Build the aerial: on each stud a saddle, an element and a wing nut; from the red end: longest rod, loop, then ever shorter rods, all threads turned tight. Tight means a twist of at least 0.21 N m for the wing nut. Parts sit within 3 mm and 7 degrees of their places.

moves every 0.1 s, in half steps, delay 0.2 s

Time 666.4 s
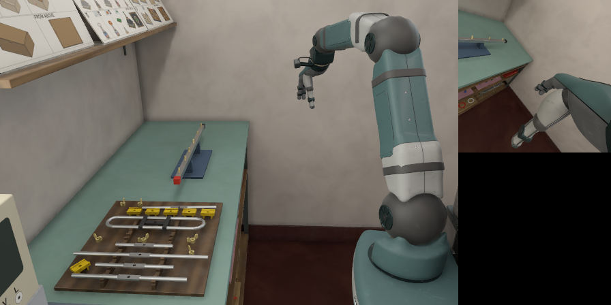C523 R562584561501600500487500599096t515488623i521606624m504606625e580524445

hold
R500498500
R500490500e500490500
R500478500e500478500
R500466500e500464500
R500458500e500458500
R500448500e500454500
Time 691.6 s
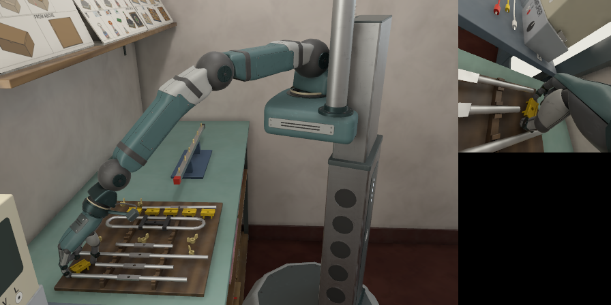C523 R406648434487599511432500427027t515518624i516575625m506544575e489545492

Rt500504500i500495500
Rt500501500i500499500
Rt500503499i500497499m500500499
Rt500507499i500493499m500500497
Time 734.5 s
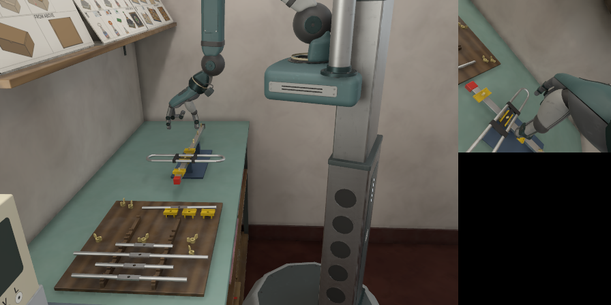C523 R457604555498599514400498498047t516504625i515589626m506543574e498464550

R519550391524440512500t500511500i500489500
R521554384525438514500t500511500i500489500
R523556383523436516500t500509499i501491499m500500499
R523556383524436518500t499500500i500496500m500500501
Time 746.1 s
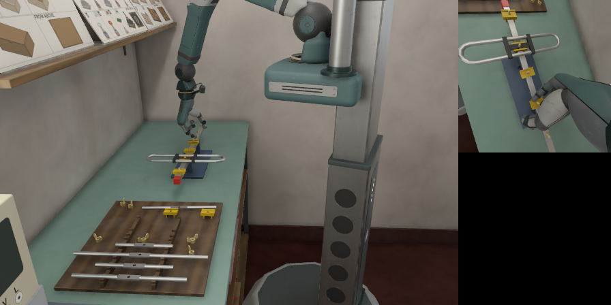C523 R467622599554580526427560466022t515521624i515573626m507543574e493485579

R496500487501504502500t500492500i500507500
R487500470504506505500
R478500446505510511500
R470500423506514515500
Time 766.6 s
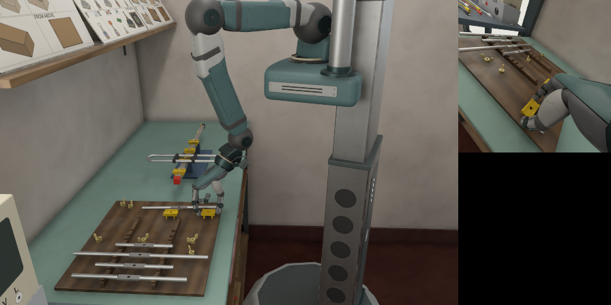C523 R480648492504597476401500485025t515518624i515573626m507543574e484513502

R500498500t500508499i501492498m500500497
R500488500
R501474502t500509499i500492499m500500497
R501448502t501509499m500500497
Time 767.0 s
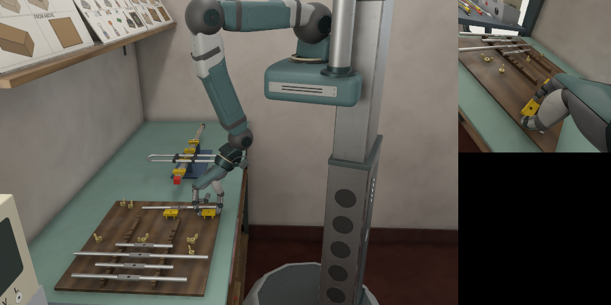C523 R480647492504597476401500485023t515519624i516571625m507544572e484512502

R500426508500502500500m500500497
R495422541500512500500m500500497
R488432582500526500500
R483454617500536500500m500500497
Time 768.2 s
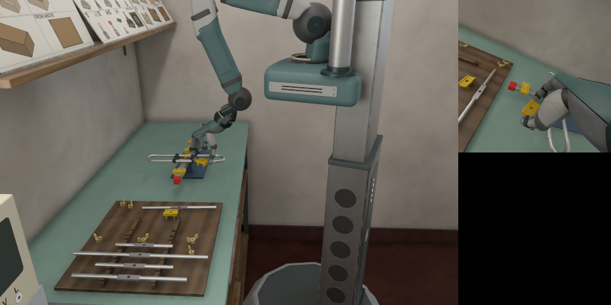C523 R472625549488597478412500547023t515520624i515571626m507544563e482490554

R482498649502540499500
R484496648502538499500
R484496648502534499500
R484496650502532499500
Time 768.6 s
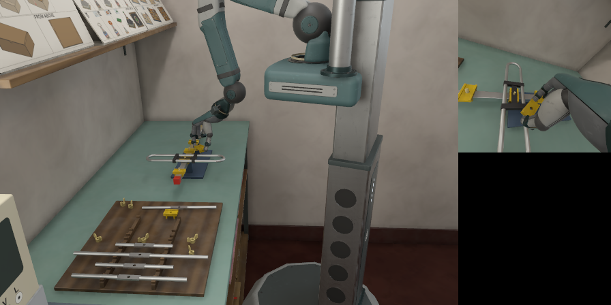C523 R469625574484597482426500567023t515520624i515571626m507545563e490487574

R484496650502530499500
R485498647502526501500
R486500641502524501500
R488504620502520499500
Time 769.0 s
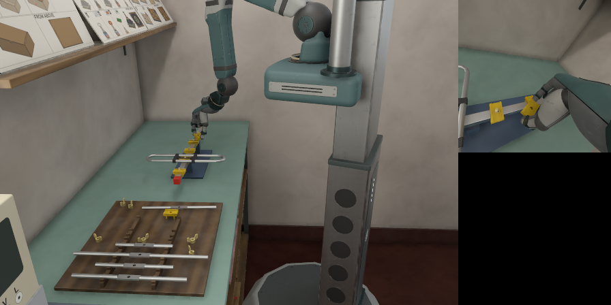C523 R465624603480597486442500582023t515520624i515571626m507545563e499486588

R491506594500514500500
R497508557502508499500
R502510531
hold
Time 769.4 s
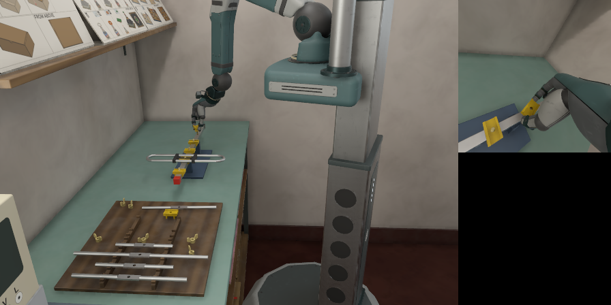C523 R462625625478597488453500588023t515520624i515571626m507545563e503489595

R502504506
hold
R500500500
R500500500
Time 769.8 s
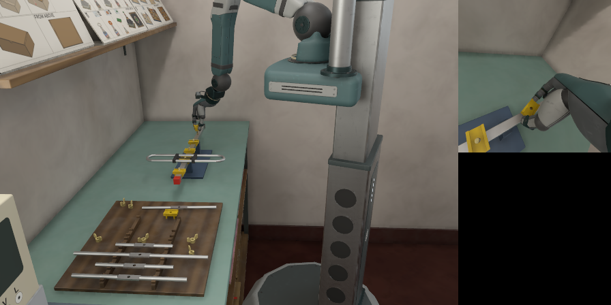C523 R462626627478597489453499588023t515520624i515571626m507545563e503490596

R500504500497500497500
R498510501496498495500
R498516501
R500520500
R500518500
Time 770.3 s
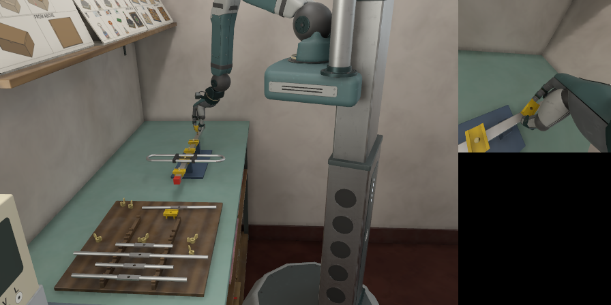C523 R462628627481597488453502588023t515520624i515571626m507545563e503491596

R500516500
R500510500
hold
hold
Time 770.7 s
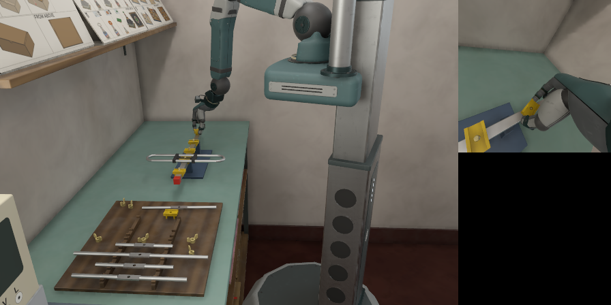C523 R462631627481597488453502588023t515520624i515571626m507545563e502494597

Rt500506499i501493499
Rt500502500i500498500
Rt500499500i500501500
Rt500497500i500503500
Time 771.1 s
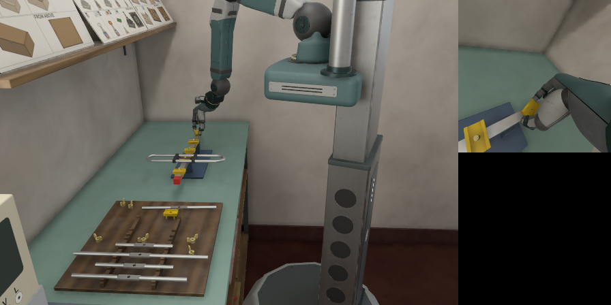C523 R462631627481597488453502588024t515519625i515572626m507545563e502494597

Rt500495500i500505500
Rt500491500i500511500m500499505
Rt500495500i500507500m500498507
Rt500498500m500499508
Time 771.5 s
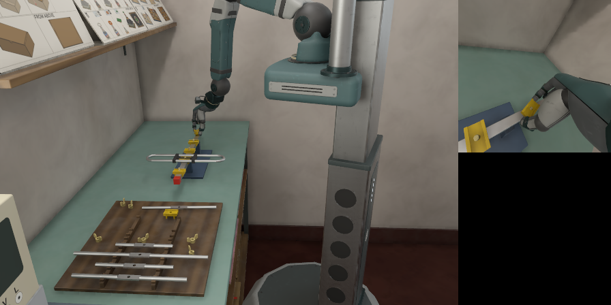C523 R462631627481597488453502588030t515516625i514576626m507545563e502494597

R500498500m499500506
R500484500m499501504
R500470500497500497500
R496464493489494482500
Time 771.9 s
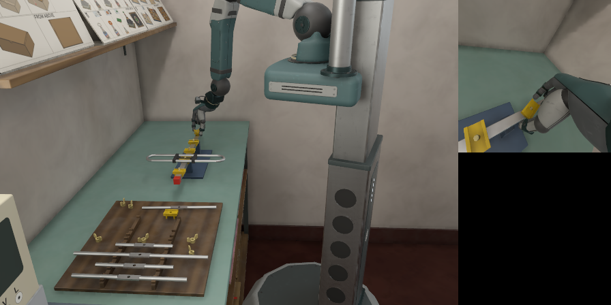C523 R462631627481597488453502588036t515512625i514582626m506543572e502493597

R493468483476486465500m500500501
R489474476462476446500
R487480470453470436500
R488492472457472444500
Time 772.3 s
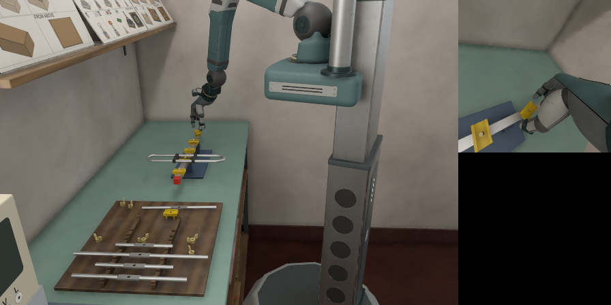C523 R462625624497597476449519584036t515512625i514582626m506544574e503486593

R492508477465480458500
R496520487481488476500
R498524494
R505516495
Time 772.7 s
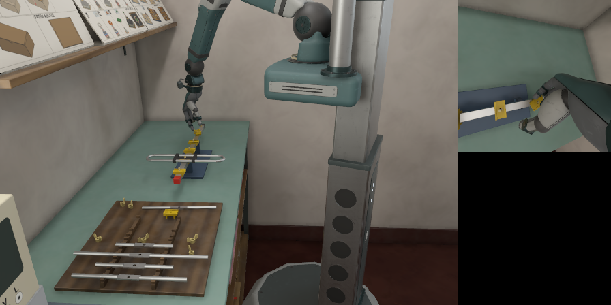C523 R462624618535581454450558564036t515512625i514582626m506544574e499493593

R510506493500500500500
R516502491
R521500492
R522500496
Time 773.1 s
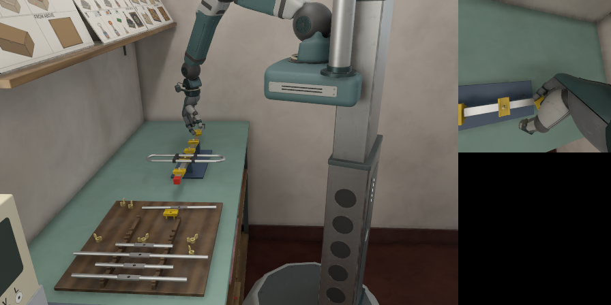C523 R463626617537580453450560563036t515512625i514582626m506544574e499494593

R522500498
R521500502i500499499
R520502505
R515502508i499502499
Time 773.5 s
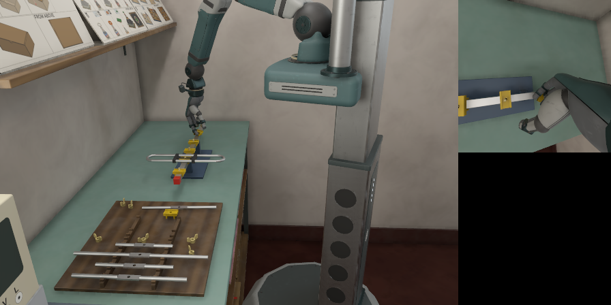C523 R467626616537580454450559563035t515512625i516580626m506544574e500492594

R510500507i499503500
R502494501
R499488498
R497476497
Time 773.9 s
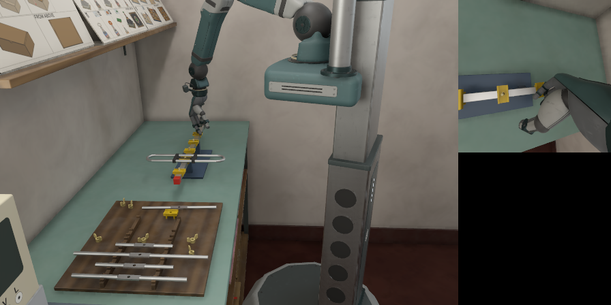C523 R470626617537580453450560563035t515512625i515581625m506544574e501491595

R495468497
R495476497
hold
R500500500
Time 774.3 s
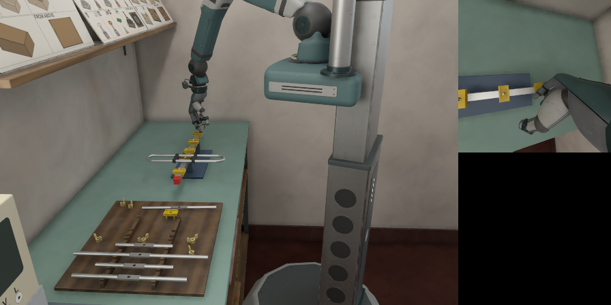C523 R469621617537580453450560563036t515512625i515581625m506544574e502487593

hold
R499500498t500501500i500499500
R496500487501500502500
R489502468504498505500
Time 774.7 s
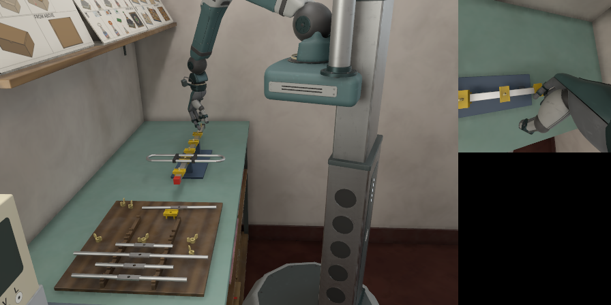C523 R469621617537580453450560563036t515512625i515581625m506544574e502487593

R477502442507494509500
R469502419510492514500
R460502395511490518500
R455504378510488522500
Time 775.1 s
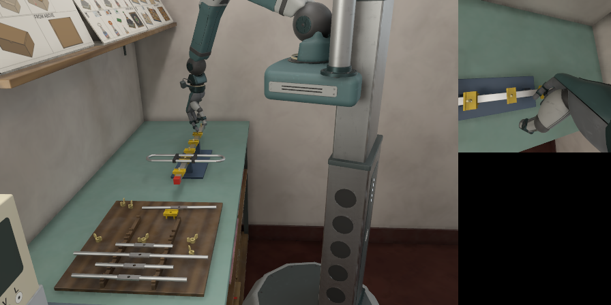C523 R465621608535583457446555563034t515513625i515581625m506544574e499484587

R451506370509488524500
R452506368508486527500
R458506364506486527500
R465506362504486528500
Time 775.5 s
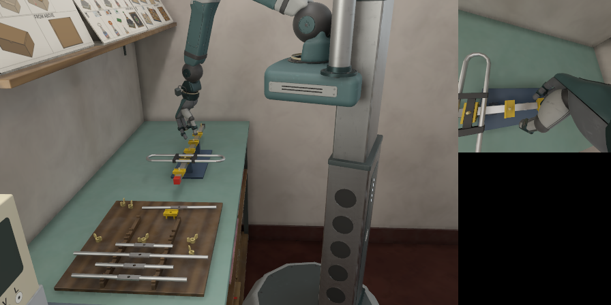C523 R456623585524591466433541562034t515513625i515581625m506544574e492481572

R479506358499486527500
R493506357497484528500
R507508357496484528500
R520508357493484527500
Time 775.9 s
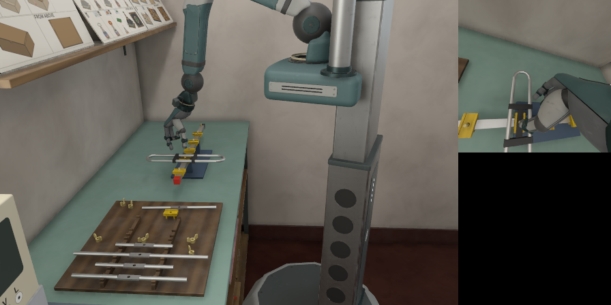C523 R449624554508595470419524553034t515513625i515581625m506544574e486481555

R526508358489482526500
R531510358487480527500
R531512360484480525500
R532516364484480523500
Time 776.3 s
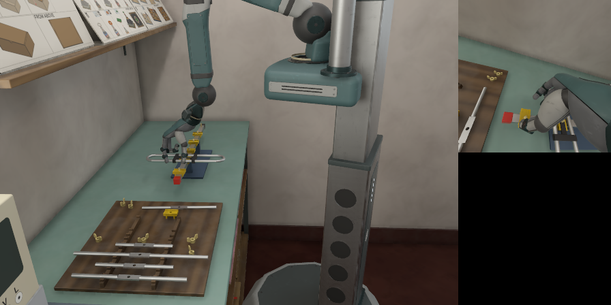C523 R453625527495594465410510542034t515513625i515581625m506544574e482486536

R528530380485480519500
R524544402485484515500
R514550438490490509500
R506546471
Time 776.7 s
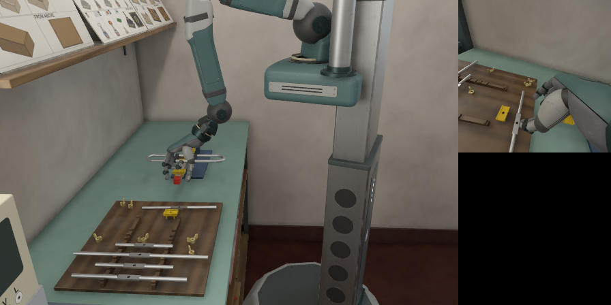C523 R457629505488589456404502530034t515513625i515581625m506544574e481498518

R504528491
R503510495498500501500
R501502498
hold
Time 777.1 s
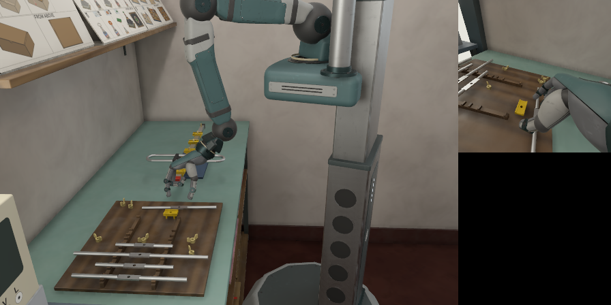C523 R459637499487587453404500527034t515513625i515581625m506544574e480506515

R498502501
R492508494502498499500
R484516488502496499500
R473526478504494499500
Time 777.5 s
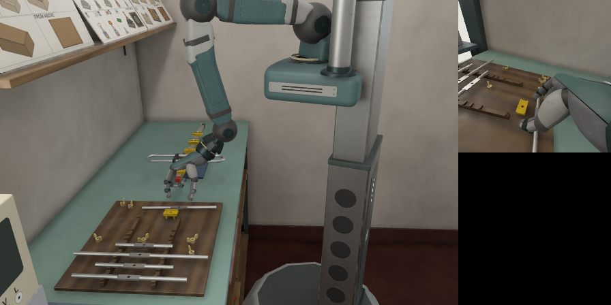C523 R458637499487587452404500527034t515513625i515581625m506544574e480506514

R468534476504492499500
R474536482504494499500
R485534492
R495526497
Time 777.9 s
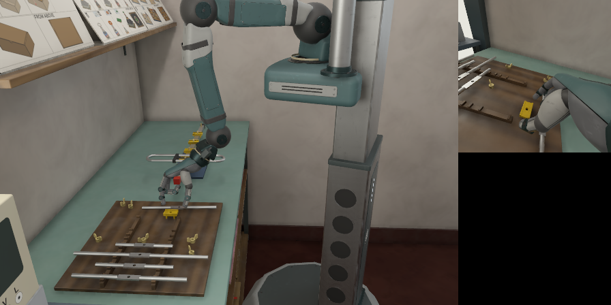C523 R453643494489588454403500522034t515513625i515581625m506544574e480511513

R498516501
hold
hold
R500500500
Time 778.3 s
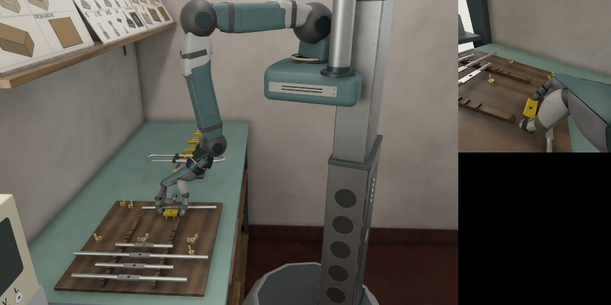C523 R452648494490589455402500522034t515513625i515581625m506544574e479515512

R500500500
Rt500504500i500495500
hold
Rt500504500i500495500
Rt500504500i500495500
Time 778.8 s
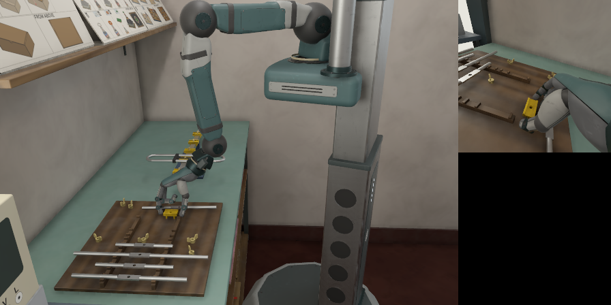C523 R452648494490589455402500522029t515516625i515577625m506544574e479515512

Rt500504500i500495500
Rt500504500i500495500
Rt500505500i500495500
Rt500502500i500498500
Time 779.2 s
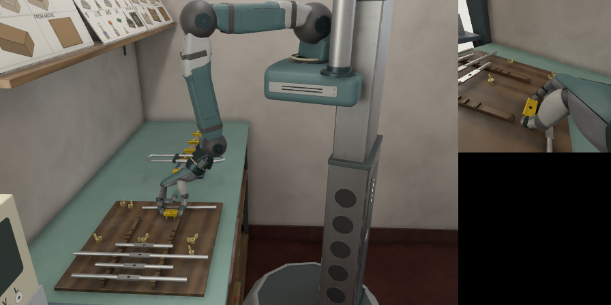C523 R452648494490589455402500522024t515519625i515572626m506544574e479515512

Rt500506499i500495499m500500498
Rt500508498i501492498m500500497
R500498500m500500497
R500488500t501509498i501491498m500500497
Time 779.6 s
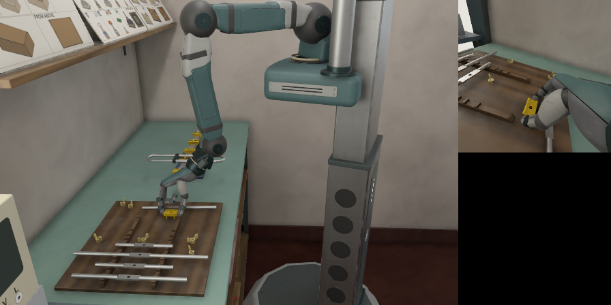C523 R452648494490589455402500522022t515520625i515572625m506544572e479515512

R500474500m500500497
R500448500m500500497
R502426506m500500497
R502412529500506500500
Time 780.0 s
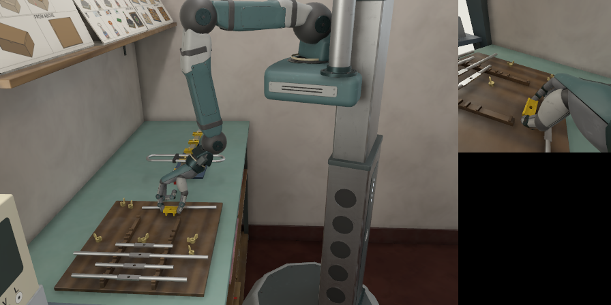C523 R452642494490588455402500522022t515521624i515571625m506544569e480510513

R506410559500514500500t500509499m500500497
R508434595500522500500
R511462621500530500500m500500497
R511484636500534500500
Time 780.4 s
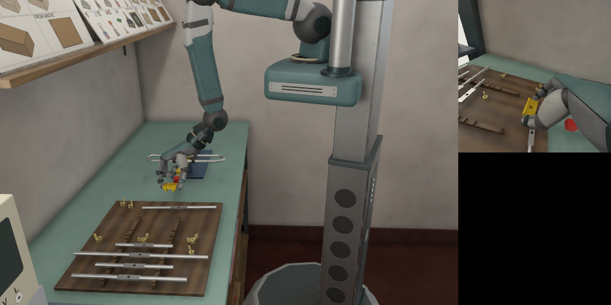C523 R453626505486589456405500530022t515521624i515571625m506544565e482493521

R512494640500536500500
R514498644500538500500m500501499
R514500644500538500500
R514502644502540499500
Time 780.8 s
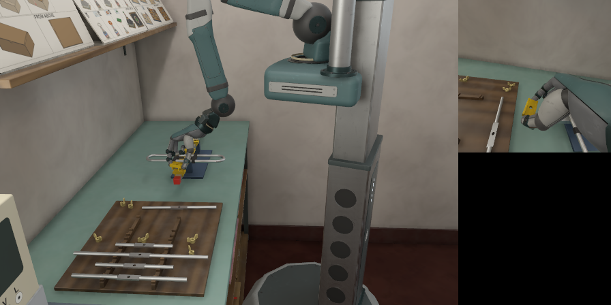C523 R456623536474588461417500556022t515521625i515571625m506544563e480491541

R512502644502540499500
R514502644500540500500
R514502644502538499500
R514502644502536499500
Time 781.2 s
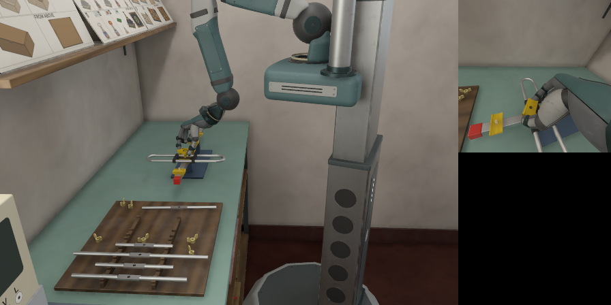C523 R458623564464588469435500576022t515521625i515571625m506545563e483491562

R512502646502536499500
R514500646500536500500
R514500646502534499500
R514500646502530499500
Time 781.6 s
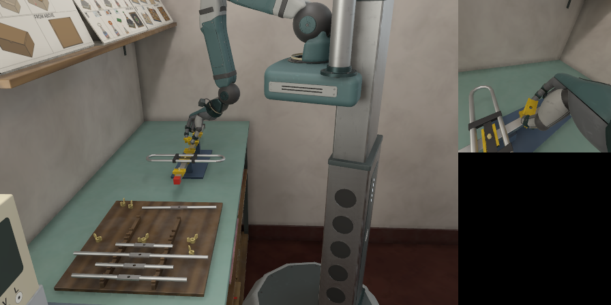C523 R460623589459588478453500588022t515521625i515571625m506545563e491490580

R514502646502530499500
R516502645502528499500
R515504643502526499500
R515504643502524499500
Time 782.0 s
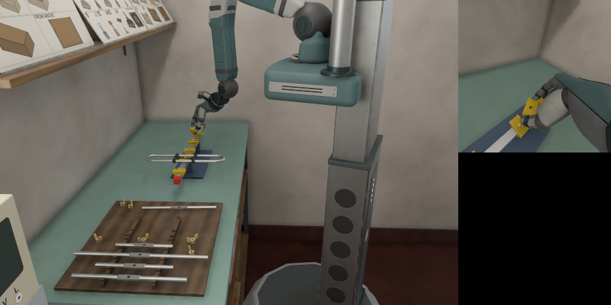C523 R462623617455588487472500596022t515521625i515571625m506545563e501490593

R514506639500522500500
R515506618500518500500
R513510592500514500500
R509510556
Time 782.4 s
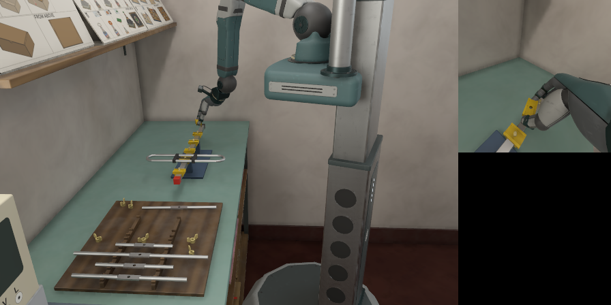C523 R464624644454588494487501599022t515521625i515571625m506545563e509494603

R506510529502504499500
R503508512
hold
hold
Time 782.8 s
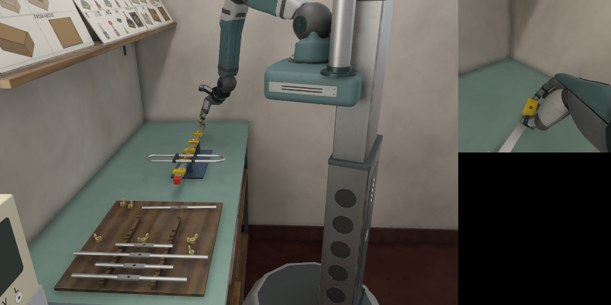C523 R465626651454588496491500600022t515521625i515571625m506545563e511497605

hold
R502504499
R500508500499500498500
R500512500
R500514500498500499500
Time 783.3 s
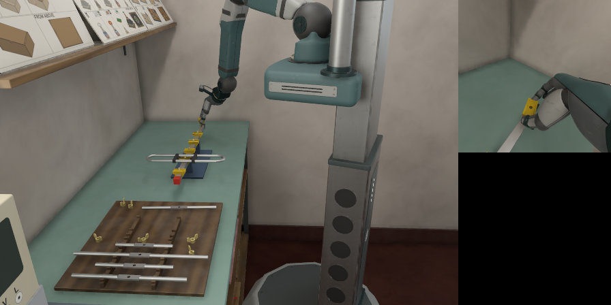C523 R466627651454589496491500600022t515521625i515571625m506545563e511498606

R498514501
R497510503
R500506500
R501502498
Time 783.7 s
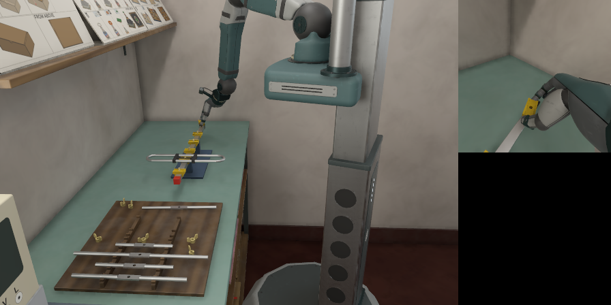C523 R465630652454589495491501600022t515521625i515571625m506545563e510500606

R503500497
R504500501
R503502503
hold
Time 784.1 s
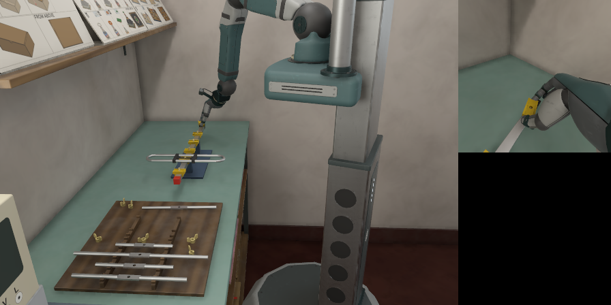C523 R465630651454589495491501600022t515521625i515571625m506545563e510500606

R499500502
R496500501
R498500499
R501502498
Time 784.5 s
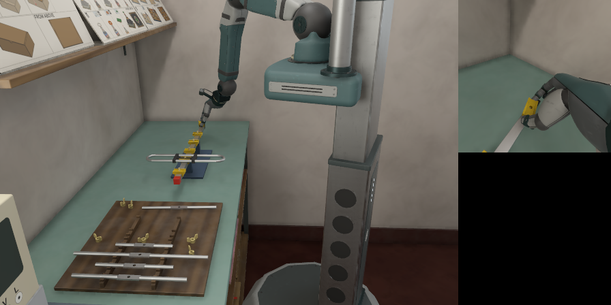C523 R465630652455589495491501600022t515521625i515571625m506545563e510500606

R502504499
R500508500501498498500
R498504501504486486500
R496500499508472475500
